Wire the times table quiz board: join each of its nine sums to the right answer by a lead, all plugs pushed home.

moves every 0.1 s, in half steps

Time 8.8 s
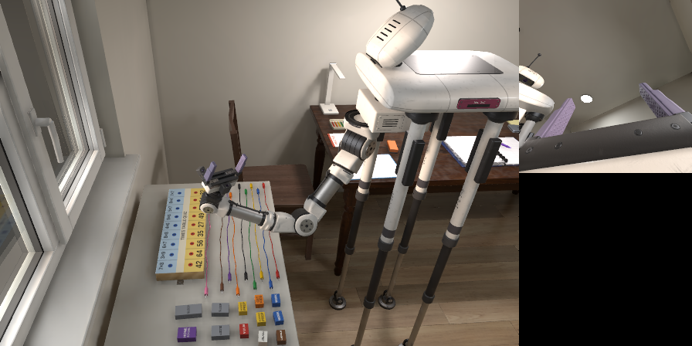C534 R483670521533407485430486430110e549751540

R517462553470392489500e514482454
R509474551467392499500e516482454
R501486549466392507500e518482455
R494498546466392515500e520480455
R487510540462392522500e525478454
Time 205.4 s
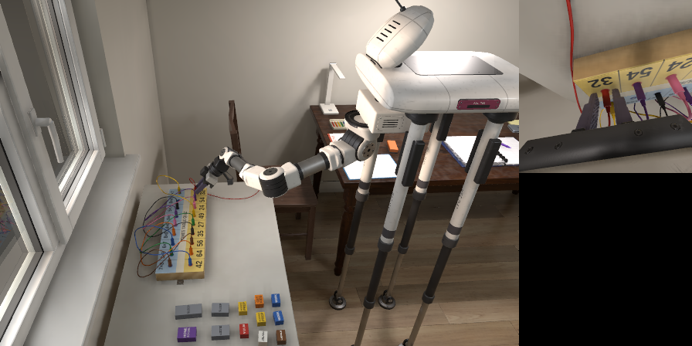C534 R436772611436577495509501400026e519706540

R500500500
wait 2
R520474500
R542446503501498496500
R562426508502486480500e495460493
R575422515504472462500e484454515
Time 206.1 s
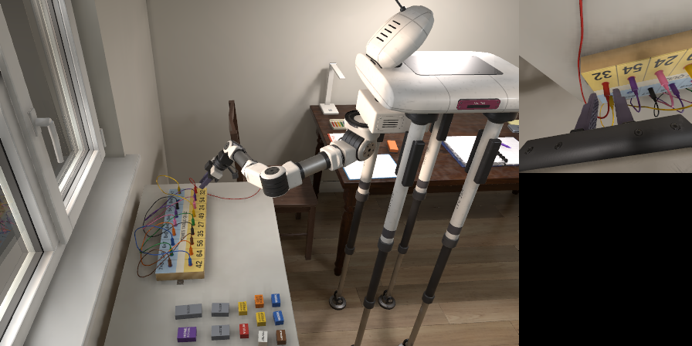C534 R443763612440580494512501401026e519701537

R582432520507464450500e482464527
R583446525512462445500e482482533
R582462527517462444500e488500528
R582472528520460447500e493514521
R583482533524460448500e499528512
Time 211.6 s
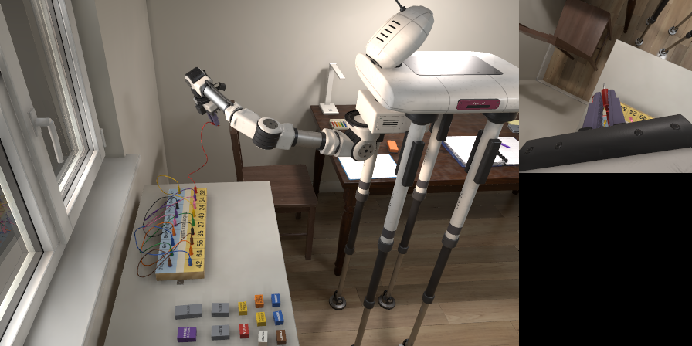C534 R460695626527593525568500427011e512664562

R419440439469542546500e515430542
R412476437471542549500e511462515
R396510444475542550500
R387544456479538547500
R385568466484534544500
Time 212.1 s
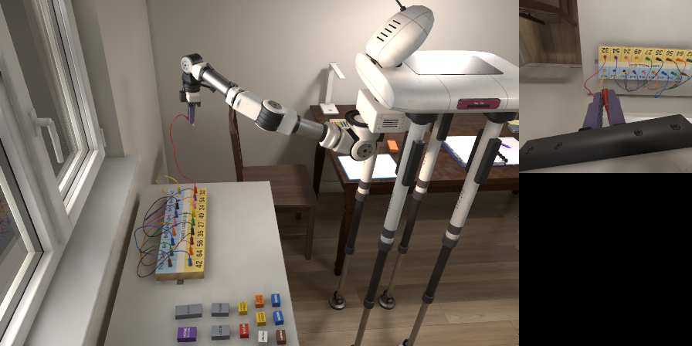C534 R434687611487599496534501406011e514656568

R390586471487528540500
R399598473491526539500
R420616474494524538500e495560441
R443630473494520536500e502564427
R472638471497514532500e508564418
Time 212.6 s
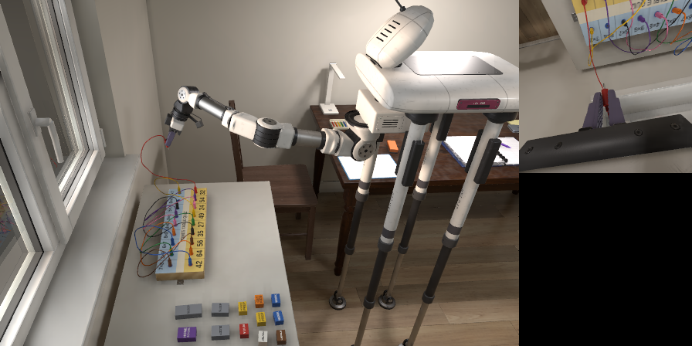C534 R411712604455589494512499401011e512669558

R496644470500508529500e512568417
R514646472499504522500e516568428
R526644475500502516500e515568444
R533638481
R536630484e515562469
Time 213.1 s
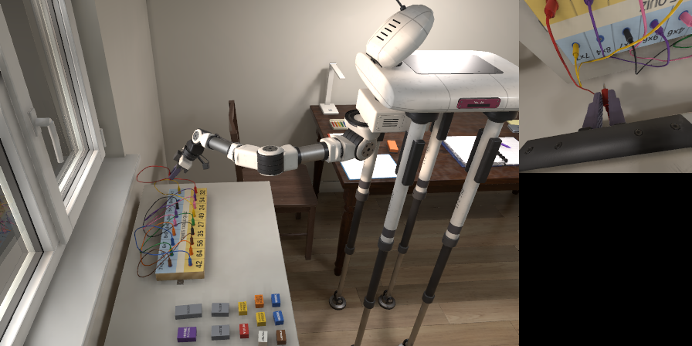C534 R414748598439579495509500400011e515687542

R533606489500500500500e510548482
R526576492e507534489
R515540497
R506514499
hold
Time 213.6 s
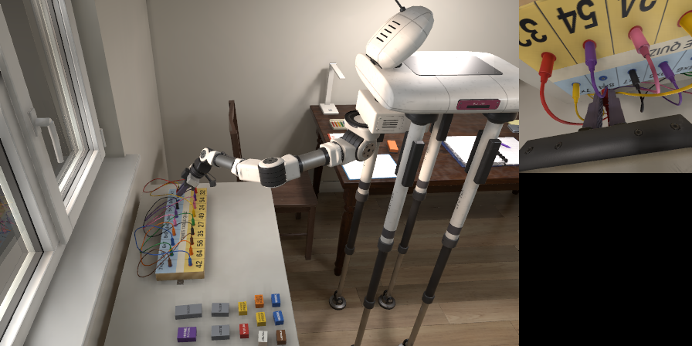C534 R419765596439579495509500400011e517695539

hold
hold
hold
hold
hold
R500502500
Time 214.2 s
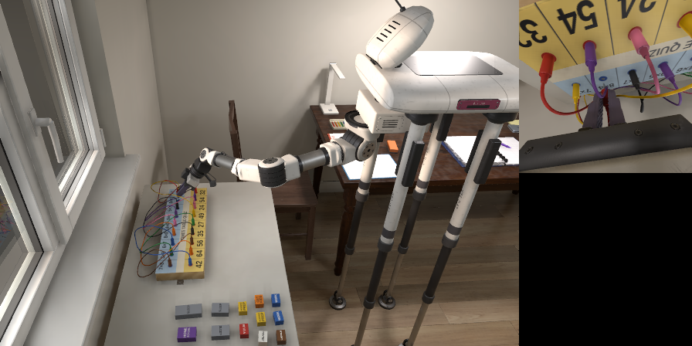C534 R419765596439579495509500400011e517695539

R498506500500500502500
R498510500501500504500
R500512500
R500512500
R500512500
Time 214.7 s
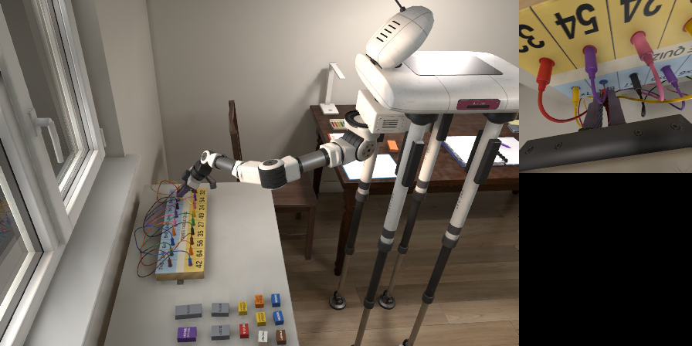C534 R419767596437578495509500400011e517697539

R500512500
R500512500
R500514500
R500516500
R500520500
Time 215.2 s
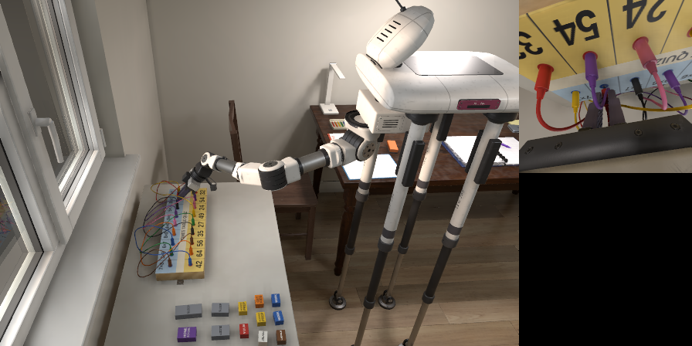C534 R419770596437578495509500400011e518698539

R500518500
R498522500
R498526500
hold
R500510500
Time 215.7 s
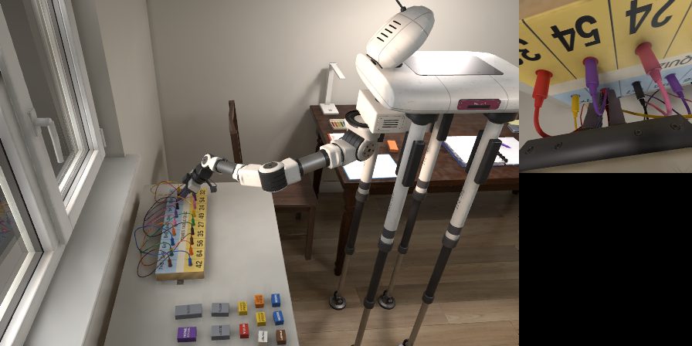C534 R419771596436577495509500400011e518700539

R500506500e497492503
R500502500
hold
R500500500
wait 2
R500500500500500500515
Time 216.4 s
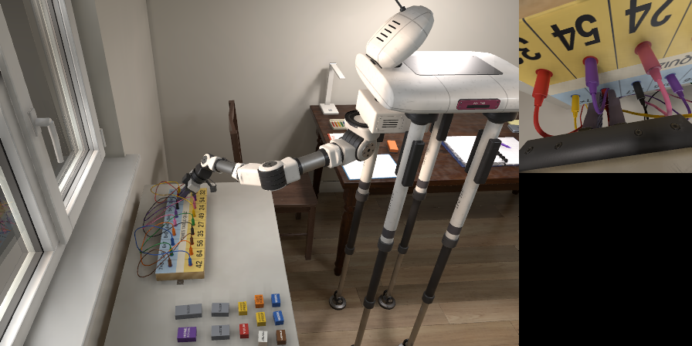C534 R419771596437578495509500400011e517698539

hold
hold
hold
hold
hold
R508488500
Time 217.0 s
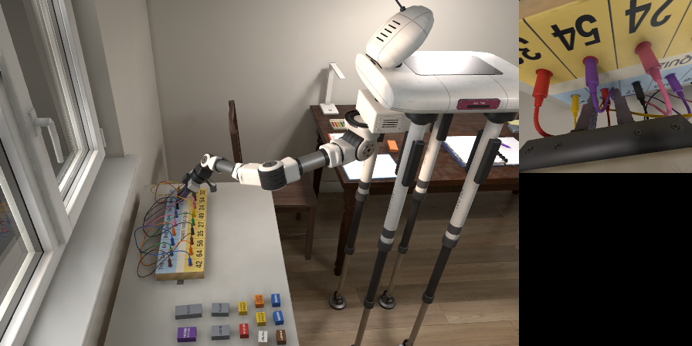C534 R419771596437578495509500400026e517698539

R524466501
R543442501
R552426504e517452461
R556418504
R558414505
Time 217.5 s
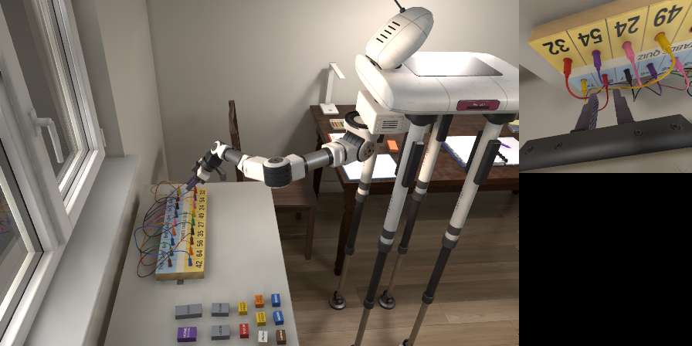C534 R431754597437577495509501400026e521689531

R558412505498500498534e519444471
R559414503e520436474
R559414503e522442474
R558416505e524446477
R551422503e520452484
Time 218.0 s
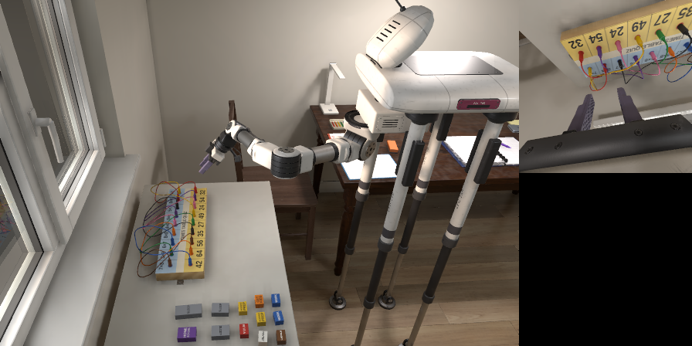C534 R447731598437578495508500400047e526675524

R542434503e517460487
R528456502e512474492
R512480501
R502496500
hold
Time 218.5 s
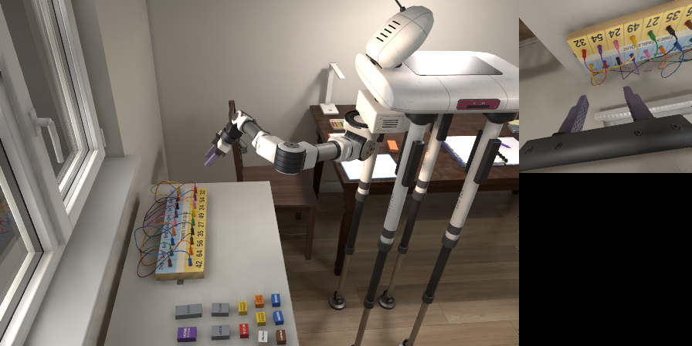C534 R452724599438578495509500400060e529669522

hold
hold
hold
hold
hold
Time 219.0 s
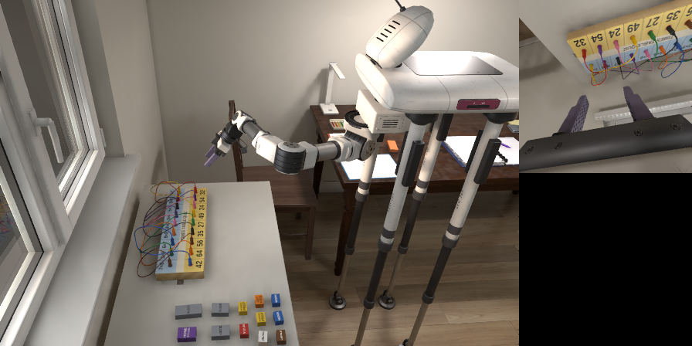C534 R452724599438578494509500400060e529669523

hold
hold
hold
hold
hold
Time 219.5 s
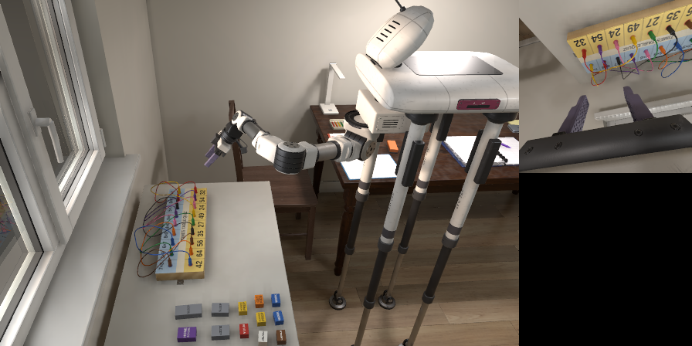C534 R452724599438578494509500400060e529669523

done
